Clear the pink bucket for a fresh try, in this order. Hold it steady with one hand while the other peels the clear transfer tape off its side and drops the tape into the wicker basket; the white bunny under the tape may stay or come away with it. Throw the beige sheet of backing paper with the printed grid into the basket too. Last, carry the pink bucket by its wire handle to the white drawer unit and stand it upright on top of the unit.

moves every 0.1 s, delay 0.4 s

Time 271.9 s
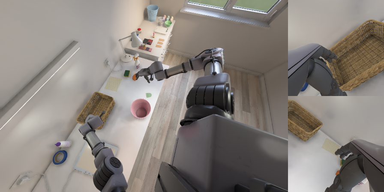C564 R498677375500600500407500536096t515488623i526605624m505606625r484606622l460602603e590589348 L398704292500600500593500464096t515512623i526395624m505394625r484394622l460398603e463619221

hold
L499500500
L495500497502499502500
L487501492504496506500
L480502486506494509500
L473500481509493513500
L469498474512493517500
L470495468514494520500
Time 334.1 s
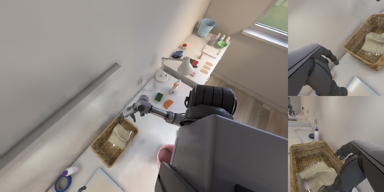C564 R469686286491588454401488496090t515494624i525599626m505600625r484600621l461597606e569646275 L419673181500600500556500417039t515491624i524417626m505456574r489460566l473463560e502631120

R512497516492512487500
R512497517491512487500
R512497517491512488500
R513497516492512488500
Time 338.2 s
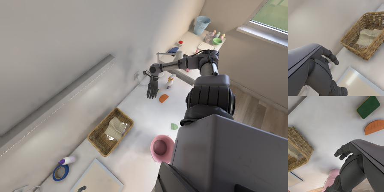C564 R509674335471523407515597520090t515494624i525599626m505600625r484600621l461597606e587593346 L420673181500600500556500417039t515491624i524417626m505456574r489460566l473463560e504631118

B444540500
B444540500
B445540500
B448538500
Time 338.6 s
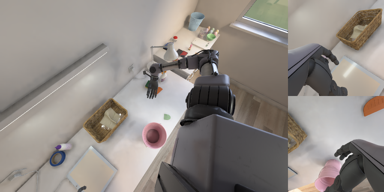C564 R509674335471523407515597520090t515494624i525599626m505600625r484600621l461597606e587593346 L420673181500600500556500417039t515491624i524417626m505456574r489460566l473463560e504631118

B453534501
B457530501
B463526500
B469522500
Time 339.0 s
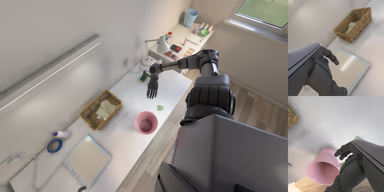C565 R509674335471523407515597519090t515494624i525599626m505600625r484600621l461597606e587593346 L420673181500600500556500417039t515491624i524417626m505456574r489460566l473463560e503631118

B476517500
B484512500
B491507500
hold
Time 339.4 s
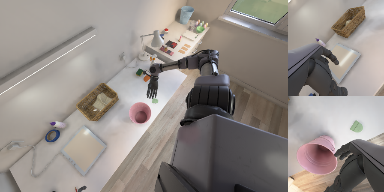C564 R509674335471523407515597520090t515494624i525599626m505600625r484600621l461597606e586593347 L420673181500600500556500417039t515491624i524417626m505456574r489460566l473463560e503631119

hold
hold
hold
hold
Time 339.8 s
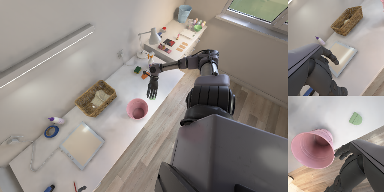C564 R509674335471523407515597519090t515494624i525599626m505600625r484600621l461597606e585593349 L420673181500600500556500417039t515491624i524417626m505456574r489460566l473463560e502631121

R489514511500501500500
R477529521
R471536520500502500500
R471535520501502500500
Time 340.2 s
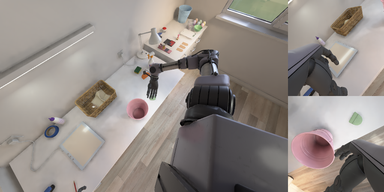C564 R509674335471523407515597519090t515494624i525599626m505600625r484600621l461597606e585593349 L419673181500600500556500417039t515491624i524417626m505456574r489460566l473463560e502631121

R474538519501502500500
R476542512
R483544497
R491542487
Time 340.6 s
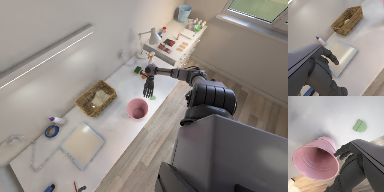C564 R500685343469523408515597519090t515494624i525599626m505600625r484600621l461597606e578615339 L419673181500600500556500417039t515491624i524417626m505456574r489460566l473463560e502631121

R497528489501501499500
hold
R500501501
hold
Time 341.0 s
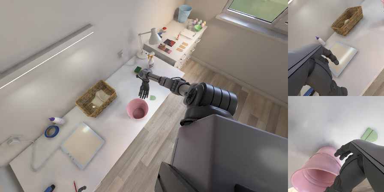C564 R491702345468523408515597519090t515494624i525599626m505600625r484600621l461597606e556630330 L419673181500600500556500417039t515491624i524417626m505456574r489460566l473463560e502631121

hold
hold
R500500501
hold
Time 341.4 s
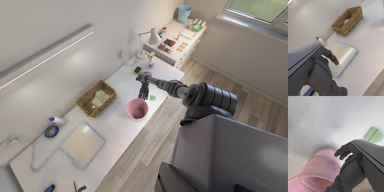C564 R491707343467524408516597519090t515494624i525599626m505600625r484600621l461597606e552633327 L420673181500600500556500417039t515491624i524417626m505456574r489460566l473463560e502631121

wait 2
R498500492
R496499486500499501500
R493495489500495504500
R490491498500490508500
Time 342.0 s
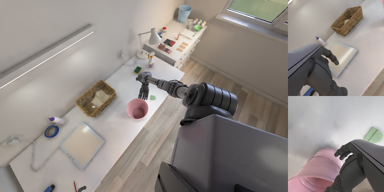C564 R491707344467524409516597520090t515494624i525599626m505600625r484600621l461597606e552633327 L419673181500600500556500417039t515491624i524417626m505456574r489460566l473463560e502631121

R489487505501487510500
R490486506503486511500
R493485505504486512500
R494485504504486512500
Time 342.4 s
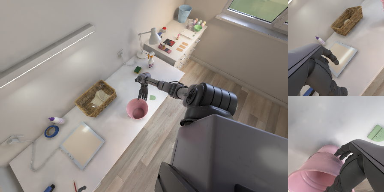C564 R489706339471523407512597520090t515494624i525599625m505600625r484600621l461597606e553634325 L420673181500600500556500417039t515491624i524417626m505456574r489460566l473463560e502631121

R494485502505487511500
R494484501507487511500
R496484498508487511500
R497484496508488510500
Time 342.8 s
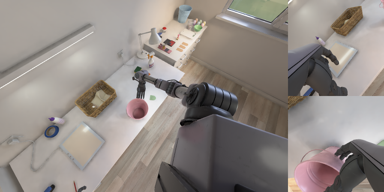C564 R486700342487524404490596525090t515494624i525599625m505600625r484600621l461597606e549633327 L419673181500600500556500417039t515491624i524417626m505456574r489460566l473463560e502631121

R498483495509488509500
R498483495510488509500
R499484492510488509500
R501485489511489509500
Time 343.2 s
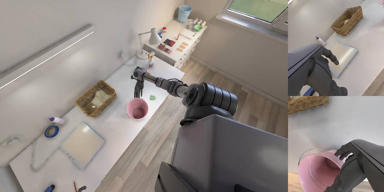C564 R484693342501533406470590531090t515494624i525599625m505600625r484600621l461597606e552632328 L420673181500600500556500417039t515491624i524417626m505456574r489460566l473463560e502631121

R502485488512490508500
R502486489511490507500
R501491493507494505500
R501497497502498502500
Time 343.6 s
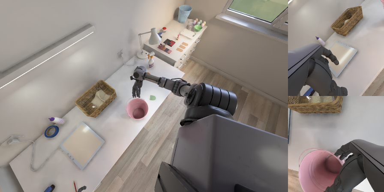C564 R484687339512548413452579537090t515494624i525599625m505600625r484600621l461597606e558631328 L419673181500600500556500417039t515491624i524417626m505456574r489460566l473463560e502631121

hold
hold
R498496494506497502500t500501500i500498500m500498500r500497500l500501500
R497492488513493504500t500505500i500495500m500494500r501494500l500499501
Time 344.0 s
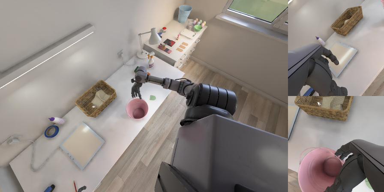C564 R485683336517561423441569542090t515494624i525599625m505600625r484600621l461597606e566630328 L419673181500600500556500417039t515491624i524417626m505456574r489460566l473463560e502631121

R497491484517492505500l501498501
R497492483517492505500t500504500i500495500m500494500r501494500l501496502
R498494482517492504500t500504500i500495500m500494500r501494500
R500496482517492503500t500504500i500495500m500495500r501494500l501497501
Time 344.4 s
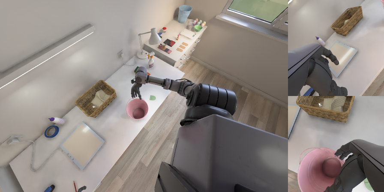C564 R485682334518566427438565544088t515495625i525598626m505599625r485598621l461598606e567630327 L420673181500600500556500417039t515491624i524417626m505456574r489460566l473463560e502631121

R501497481517493503500t500504500i500495500m500495500r501494500l501496502
R502499481517494504500t500504500i500495500m500495500r501494500
R503500482517495504500t500504500i500495500m500495500r501494500l501497501
R503501484518496505500t500504500i500495500m500495500r500495500l501495501
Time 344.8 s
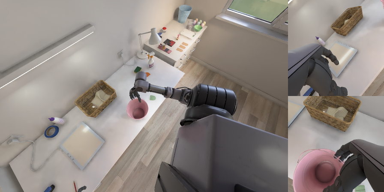C564 R484679328520583448429549550075t515501625i525592625m505591625r485590621l462594607e569637316 L420673181500600500556500417039t515491624i524417626m505456574r489460566l473463560e502631121

R503501485518497506500t500504500i500495500m500495500r500495500l501493501
R503502487516497506500t500504500i500495500m500495500r500495500l501494500
R502501492510498504500t500504500i500495500m500495500r500495500l501496500
R501501498504500501500t500504500i500495500m500495500r500495500l501496500
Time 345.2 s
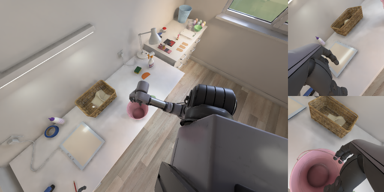C564 R485679320517596476421528555063t515506625i524585625m505584625r486583621l463588609e566647284 L419673181500600500556500417039t515491624i524417626m505456574r489460566l473463560e502631121

Rt500504500i500495500m500495500r500495500l501495500
R500500500500500500500t500504500i500495500m500495500r500495500
R500500500t500504500i500495500m500496500r500496500l501496500
Rt500505500i500495500m500496500r500496500l501495500
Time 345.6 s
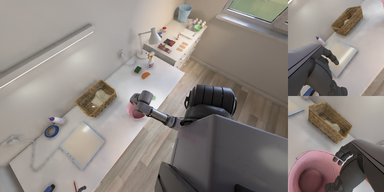C564 R485679317511599492419514556054t515510625i523580625m505579625r486578621l465582609e567646268 L419673181500600500556500417039t515491624i524417626m505456574r489460566l473463560e502631121

Rt500505500i500495500m500496500r500496500
Rt500505500i500495500m500496500r500496500l501496500
Rt500505500i500495500m500496500r500496500l501495500
Rt500505500i500495500m500496500r500496500l501495500
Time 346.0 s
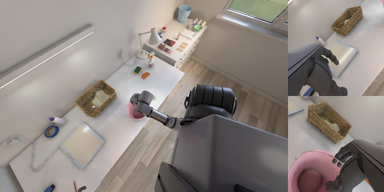C564 R485680317512599492419514556042t515515625i523573625m505573625r487571621l466576609e567646267 L419673181500600500556500417039t515491624i524417626m505456574r489460566l473463560e502631121

Rt500505500i500495500m500496500r500496500l501495500
Rt500505500i500495500m500496500r500496500l501495500
Rt500505500i500495500m500496500r500496500l501495500
Rt500506500i499495500m500496500r500496500l501495500
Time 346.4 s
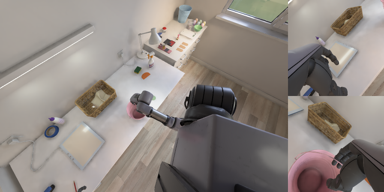C564 R485680317512599492419514556032t515520625i522567625m505568625r487567621l467571609e567646267 L419673181500600500556500417039t515491624i524417626m505456574r489460566l473463560e502631121

Rt500506500i499495500m500496500r500496500l501495500
Rt500506500i499494500m500496500r500496500l501495500
Rt500506500i499494500m500495500r500496500l501494500
Rt500506500i499494500m500495500r500496500l501494500
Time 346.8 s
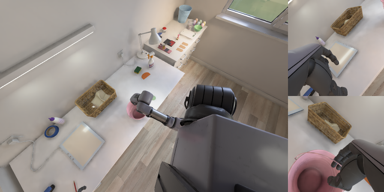C564 R485680317512599492419514556020t515527625i522561626m505563625r488562621l468564609e567646267 L419673181500600500556500417039t515491624i524417626m505456574r489460566l473463560e502631121

Rt500506499i500495499m500495500r500495500l501494500
Rt500506499m500495500r500495500l501495500
Rt500505500i500498500m500495500r500495500
Rm500496500
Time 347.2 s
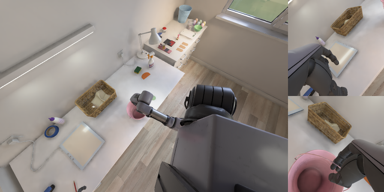C564 R485680317512599492419514556006t515534625i521554626m505557625r488557621l470557610e567646267 L419673181500600500556500417039t515491624i524417626m505456574r489460566l473463560e502631121

R500497500t500504500i500499500 L500498500
R500492500t500505498i500496498m500498499e500492500 L500492500e500492500
R500485500t501515494i499491496m500496498e501483500 L500484500e501484501
R500478500t503527487i499483493m500493496r500496498l501496500e500478500 L500478500e500478500
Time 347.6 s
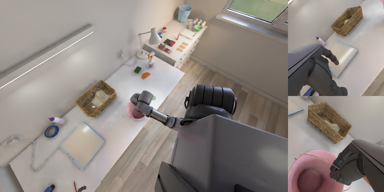C564 R485680317512599492419514556000t515539624i521552626m505552625r489552622l471552610e567646267 L419673181500600500556500417039t515491624i524417626m505456574r489460566l473463560e502631121

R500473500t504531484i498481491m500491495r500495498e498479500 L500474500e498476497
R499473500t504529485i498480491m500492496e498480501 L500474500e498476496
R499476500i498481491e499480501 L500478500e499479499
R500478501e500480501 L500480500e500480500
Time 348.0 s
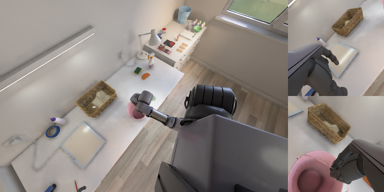C564 R485679317512599492419514556000t515542624i521550625m505550625r489552622l471552610e567648267 L420672181500600500556500417039t515491624i524417626m505456574r489460566l473463560e502632120

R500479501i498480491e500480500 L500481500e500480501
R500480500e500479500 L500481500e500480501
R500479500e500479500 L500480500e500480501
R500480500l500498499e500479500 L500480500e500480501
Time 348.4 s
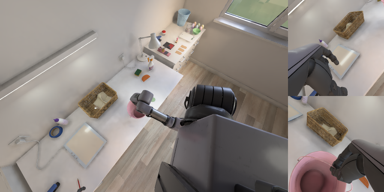C564 R485678317512599492419514556000t514545623i521551626m505550625r489549621l472548610e566647267 L420671181500600500556500417039t515491624i524417626m505456574r489460566l473463560e501630119

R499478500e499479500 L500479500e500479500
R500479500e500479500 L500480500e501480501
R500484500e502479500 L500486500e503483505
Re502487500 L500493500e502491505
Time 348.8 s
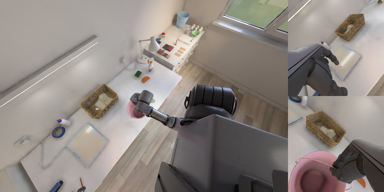C564 R486678317512599492419514556000t513545623i521550625m505550625r489549621l472548610e566648267 L420671181500600500556500417039t515491624i524417626m505456574r489460566l473463560e501631119

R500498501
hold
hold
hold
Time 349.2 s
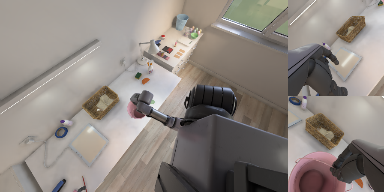C564 R485680317511599492419514556000t513545623i521550625m505550625r489549621l472547609e567646267 L420673181500600500556500417039t515491624i524417626m505456574r489460566l473463560e502631121

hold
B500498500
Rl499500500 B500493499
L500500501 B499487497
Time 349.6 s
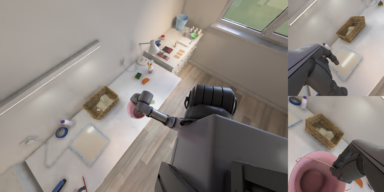C564 R485680318512599492419514556000t513545623i521550625m505550625r489549621l472547609e567646267 L420673181500600500556500417039t515491624i524417626m505456574r489460566l473463560e502631121

B498481495
B498475494
B498469494
Rr500498499 B497464493
